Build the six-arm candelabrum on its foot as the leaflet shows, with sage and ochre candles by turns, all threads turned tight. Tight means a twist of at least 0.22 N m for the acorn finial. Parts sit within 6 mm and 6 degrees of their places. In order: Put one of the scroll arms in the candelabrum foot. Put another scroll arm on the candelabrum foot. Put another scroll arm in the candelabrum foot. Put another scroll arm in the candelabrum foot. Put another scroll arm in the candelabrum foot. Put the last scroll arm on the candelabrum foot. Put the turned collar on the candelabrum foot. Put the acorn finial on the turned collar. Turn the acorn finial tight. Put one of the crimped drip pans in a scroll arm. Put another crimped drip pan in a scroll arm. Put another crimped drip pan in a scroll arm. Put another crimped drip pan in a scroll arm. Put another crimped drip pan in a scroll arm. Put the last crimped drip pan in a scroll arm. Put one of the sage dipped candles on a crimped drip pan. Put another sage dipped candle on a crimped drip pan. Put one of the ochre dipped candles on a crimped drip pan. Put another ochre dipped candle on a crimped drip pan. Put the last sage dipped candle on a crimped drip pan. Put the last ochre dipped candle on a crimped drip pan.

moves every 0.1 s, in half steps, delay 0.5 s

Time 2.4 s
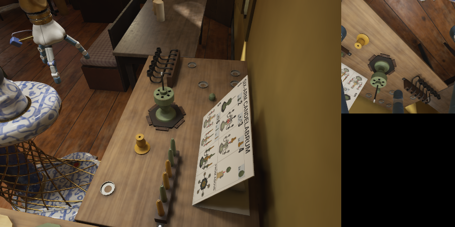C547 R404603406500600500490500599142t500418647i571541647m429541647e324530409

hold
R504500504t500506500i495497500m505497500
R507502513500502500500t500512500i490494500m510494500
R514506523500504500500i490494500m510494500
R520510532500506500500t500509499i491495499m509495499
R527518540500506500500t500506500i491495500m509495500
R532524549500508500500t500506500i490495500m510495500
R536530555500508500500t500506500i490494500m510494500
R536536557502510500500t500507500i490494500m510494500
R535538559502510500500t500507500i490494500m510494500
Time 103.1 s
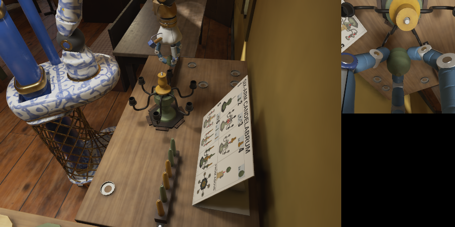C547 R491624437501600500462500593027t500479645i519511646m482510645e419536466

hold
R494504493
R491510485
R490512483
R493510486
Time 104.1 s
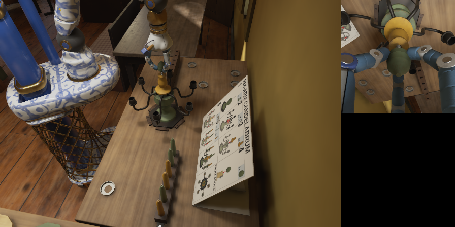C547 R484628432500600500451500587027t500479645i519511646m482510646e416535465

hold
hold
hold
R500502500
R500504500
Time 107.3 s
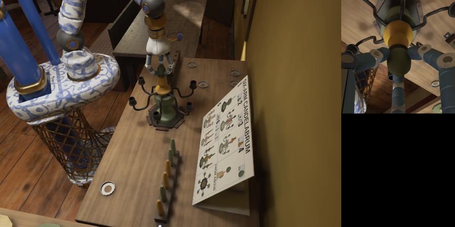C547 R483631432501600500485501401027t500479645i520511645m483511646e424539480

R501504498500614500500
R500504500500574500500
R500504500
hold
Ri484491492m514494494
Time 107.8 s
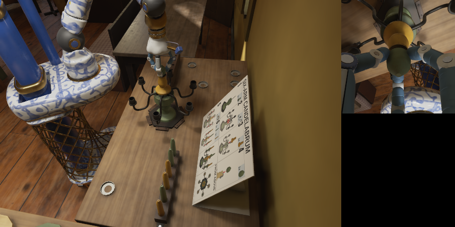C547 R483631432501600500405501469027t500479645i519511645m482510646e431545490

Rt500508497i488493495m511495496
Rt500503499i496498498m504498499
Rt500499500i500501500m499500500
Rt500499500i501501500
Rt500498500i501501500m499501500
Rt500498500i502501500m498501500
Rt500494500i505502500m494504500
Rt500494500i506503500m494505500
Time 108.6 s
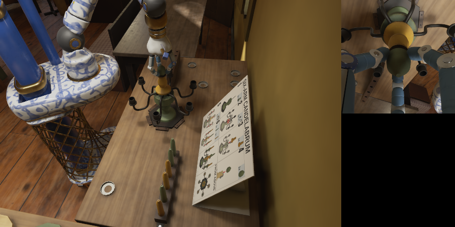C547 R483631432501600499403501523028t500478646i519512645m481510646e436549495

Rt500495501i504502501
Rt500497501i503501501
hold
R500500500500496500500
R500500500500486500500
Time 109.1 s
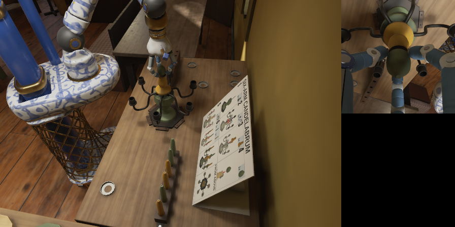C547 R483632432501600499403501523037t500474646i523514645m477512646e436549495

R500500500500468500500
R500498500500448500500
R500498500499422502500
R500498500499400502500
R500498500502388501500e478476465
R498498499502384501500
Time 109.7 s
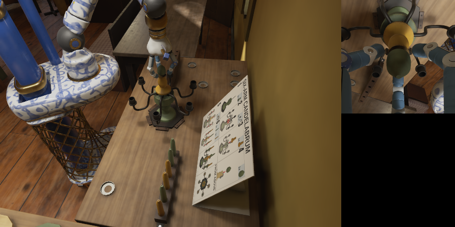C547 R483632432501600499402501519045t500469647i527515646m473515646e435549495

R501498498500384500500
R500500500500386500500
R500500500500386500500
R500498500500386500500
R500498500500384500500
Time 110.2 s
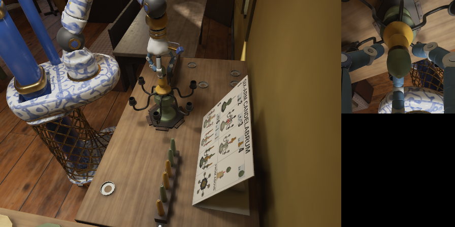C547 R483632432500600499410500457045t500469647i527515646m473516646e430543488

R500498500500384500500
R500500500499384502500
R500500500499386502500
R500498500502386501500
R500498500502384501500
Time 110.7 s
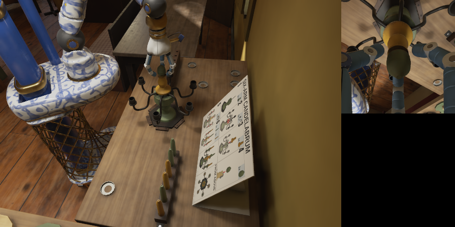C547 R483631432501600500503500400045t500469647i527515646m473516646e424539479

R500498500500384500500
R500500500500384500500
R500500500499384502500
R500500500499386502500e499500493
R500498500502386501500
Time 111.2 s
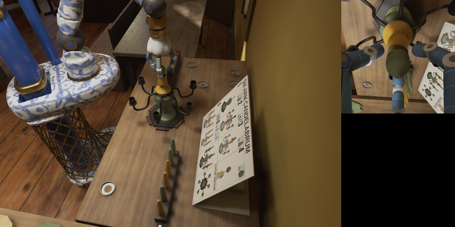C547 R483631432500600499583499444045t500469647i527515646m473516646e421537473

R500498500502386501500
R499498497500384500500
R500498500500384500500
R500498500500384500500
R500500500500394500500
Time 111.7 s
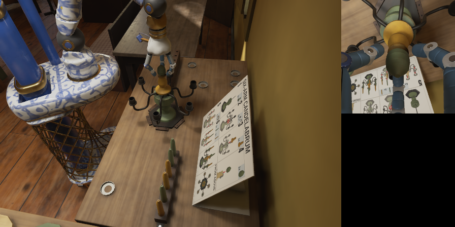C547 R483631432500600499590500544045t500469647i527515646m473516646e419536469

R500500500500432500500
R500500500500474500500
hold
R500500500500500500500
hold
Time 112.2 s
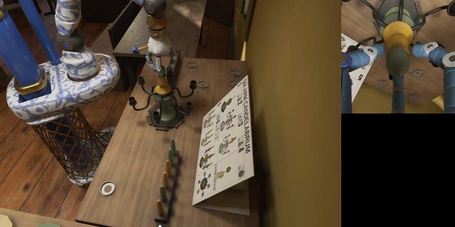C547 R483631431500600500497500600045t500469647i527515646m473516646e418536466

Rt500503500i498499500m501499500
Rt500505500i496498500m506496500
Rt500505500m508495500
Rt500505500i496498500m504498500
Rt500505500i496498500m504498500
Ri496498500
Rt500501499i499499499
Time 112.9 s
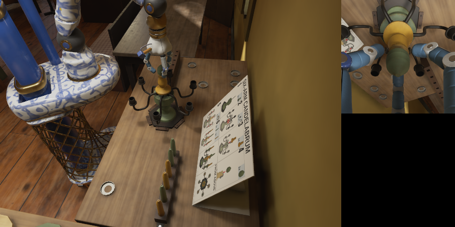C547 R483631431500600500467500594045t500470647i526515646m474515646e418535465

Rt500505497i494497497m506496497
Rt500509496i490494495m511493495
Rt500511496i488493495m513492494
R500498500500508500500m512493494
R500498500500548500500
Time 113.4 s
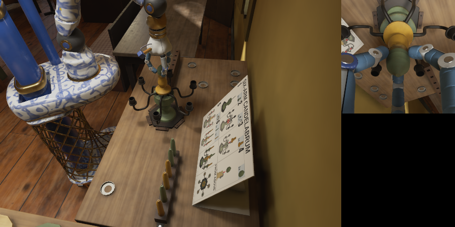C547 R483631431500600500467500594031t500477647i521512646m480512646e418535465

R500498500500594500500t500509496i490495495
R499498502500618500500m511492494
R500498500500622500500
R500498500500622500500
R500498500500620500500e508502518
R500498500500622500500
R500498500500622500500
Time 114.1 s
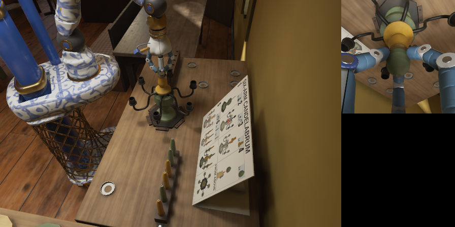C547 R483631431500600500500500600027t500478646i519510645m482511646e418536466

R500498500500622500500i489496495m511491494
R500498500500622500500
R500498500500622500500
R498498499500622500500
R498498499500622500500
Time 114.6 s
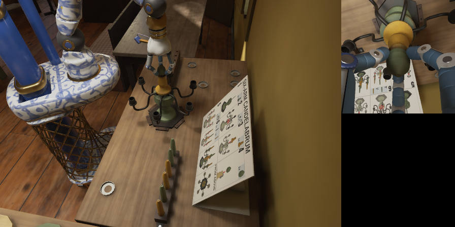C547 R483631431500600500589500545027t500478646i519510645m482511646e420536470

R498498499500622500500
R500498500498622499500e512508529
R500498500498622499500i489497496
R498498499500622500500
R498498499500622500500
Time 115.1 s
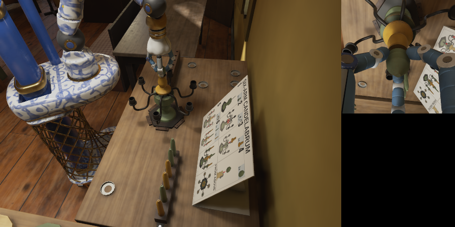C547 R483631432501600501580500440027t500478646i519510645m482511646e422537474

R498498499500622500500
R498498499498620499500e524520542
R498498499498620499500
R500498500500622500500
R498500499500622500500
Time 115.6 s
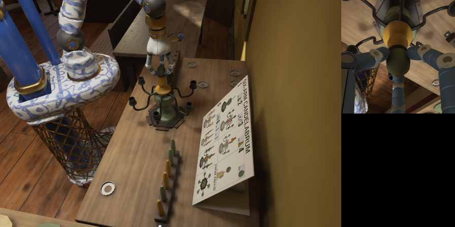C547 R483631432501600500483501402028t500478646i519511645m482511646e425539480

R498498499500614500500
R500498500500572500500
R500498500500528500500
hold
hold
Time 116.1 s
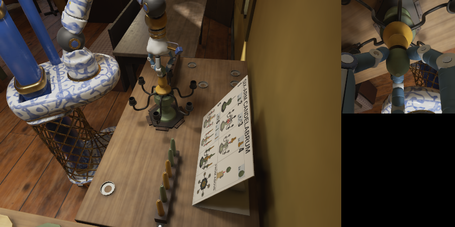C547 R483631431501600500404501471028t500478646i519510645m481511646e431544490

hold
hold
R498498499
hold
hold
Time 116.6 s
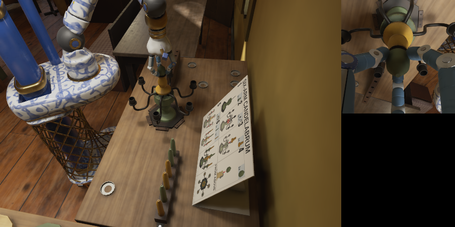C547 R483631431501600500403501525027t500478646i519511645m481511646e436549495

R498496499500498500500t500505498i495498498m506495497
R498496499500496500500t500501500i499500500m501500500
R498498499500492500500t500499500i501501500m499501500
R500498500500486500500t500499500i502501500m499501500
R500498500500472500500t500498500i502501500m499501500
R499498502499454502500t500498500i503501500m498501500
R497500501499426502500t500494500i505503501m495504500
R500500500502400501500t500494500i505503501
R500498500502388501500t500496500m496503500
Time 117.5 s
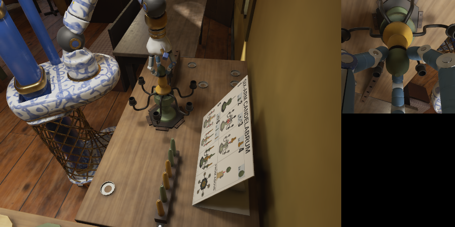C547 R483631431501600500402501522030t500476646i519511646m480511646e435548495

R501498498500384500500i503502500
R500500500500384500500
R500500500500384500500e482486471
R500498500500384500500
R500498500500384500500
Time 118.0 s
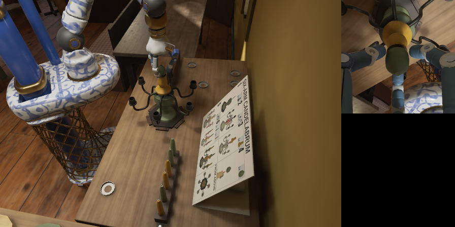C547 R483631432500600500405500469041t500471646i524514646m476514646e431544489

R500500500502384501500
R500500500501384503500
R500500500499384502500
R500498500500384500500
R500498500502384501500
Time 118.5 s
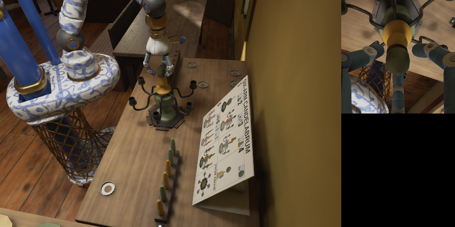C547 R483631431501600500480500402046t500469646i527515646m474515646e425539481

R500500500502386501500
R500500500500384500500
R500500500500384500500
R500500500500384500500
R500500500502384501500
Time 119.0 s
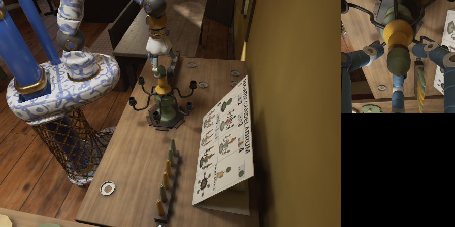C547 R483631431500600499576499435046t500469646i527515646m474515646e421537474

R500500500500384500500
R500500500500384500500
R500500500500384500500
R500498500500384500500e500500496
R500498500500384500500
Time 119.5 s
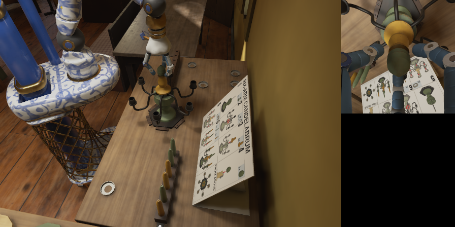C547 R483631431500600500597500523046t500469646i527515646m474515646e419536469

R499500502500392500500
R500500500500430500500
hold
R500500500500496500500
R500500500
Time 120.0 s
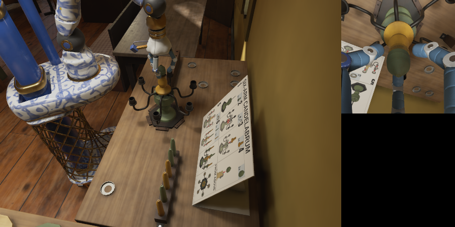C547 R483631431500600500518500598046t500469646i527515646m474515646e418536466

Rt500503500i498499500m502499500
Rt500505500i493496500m504498500
Ri492495500
Rt500505500i496498500m504498500
Rt500505500i496498500m504498500
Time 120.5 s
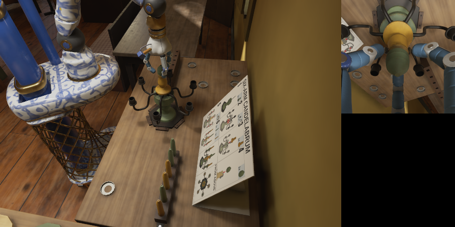C547 R483631431500600500466500594046t500469646i527515646m474515646e417535465

Rm504498500
Rt500501499i497499499m502499499
Rt500504498i493496497m505497498
Rt500507497i490494495m509495496
hold
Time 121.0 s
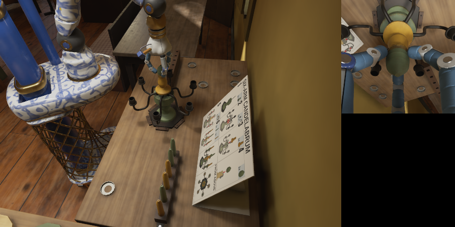C547 R483631431500600500466500594034t500475646i521512647m478513646e417535465

R500498500500508500500t500507498i490494496
R500498500500548500500
R500498500500594500500i491495496m507495497
R500498500500618500500i490494495m508494496
R500500500500622500500t500508497i489494495m509493496
R500500500500622500500t500509496i487493494m510492495
R501498498502622501500m511492495
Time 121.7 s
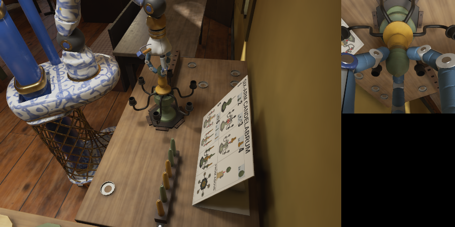C547 R483631431500600500472500596028t500478646i519511646m481512646e417535466

R499498497502622501500i487492494
R499498497500624500500
R498498499500624500500
R498498499500622500500
R498498499500622500500e509504521
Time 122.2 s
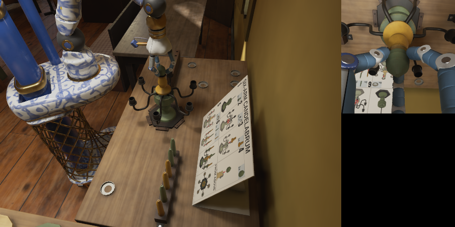C547 R483631432500600500569500572028t500479646i519511646m481512646e419536468

R498498499500622500500i486492493m509491494
R498498499500622500500
R498498499500622500500
R498498499500622500500
R497498501500622500500
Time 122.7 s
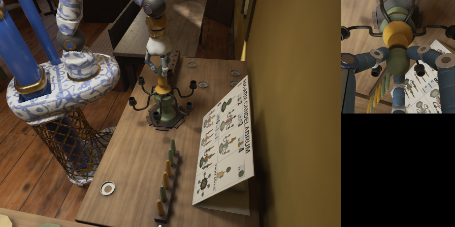C547 R483631432501600501595499470027t500479646i519511646m482512646e420536471

R497498501500624500500e517512533
R497498501500622500500
R497498501500622500500i486494493m508491495
R497498501500622500500
R497498501500622500500
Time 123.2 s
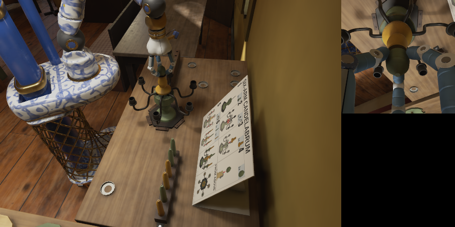C547 R483631431501600500516500401027t500478646i519510646m482511645e423538477

R499498502500622500500
R499498502500622500500
R500498500500614500500e536536543
R500498500500574500500t500510496i488492495
hold
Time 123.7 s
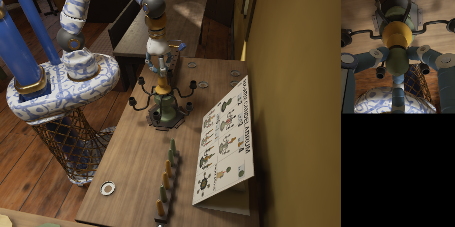C547 R483631431501600500419501442027t500478646i518511646m481511645e428541485

R500498500502504501500
Rt500509496i491493495m507493496
R500498500500500500500t500507497i493494496m505495497
Ri492493496m506494497
Rt500505498i495495497m504496498
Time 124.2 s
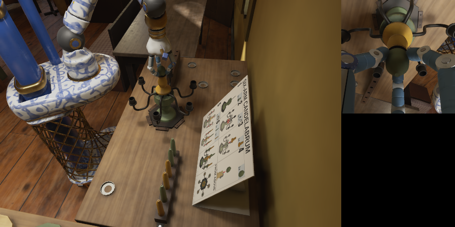C547 R483631431501600499403501526027t500478646i518511646m481511645e435549495

R500498500500498500500t500502499i498498499m502499499
R500498500500496500500t500499500i500501500m499500500
R500498500500492500500t500499500i501501500m499501500
R500500500500486500500t500498500i501501500m498501500
R500500500500472500500t500498500i502501500m498501500
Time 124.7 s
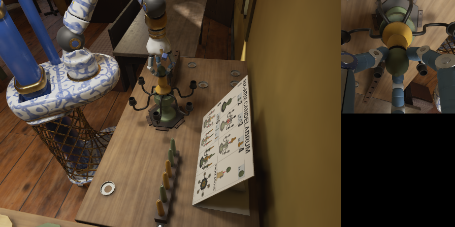C547 R483631431501600500403501526028t500477646i518511646m481511646e436549495

R500500500500454500500t500495500i507503500m495503500
R500500500500426500500t500495500i508503500
R500498500501400503500i506502500
R500498500499386502500t500498500
R500498500500384500500t500499500
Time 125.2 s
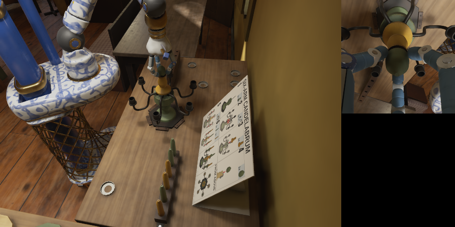C547 R483631431501600499402501518032t500475646i519513646m479512646e435548494

R500500500500384500500
R500500500502384501500m499501500
R500500500502384501500
R500498500500384500500
R500498500500384500500
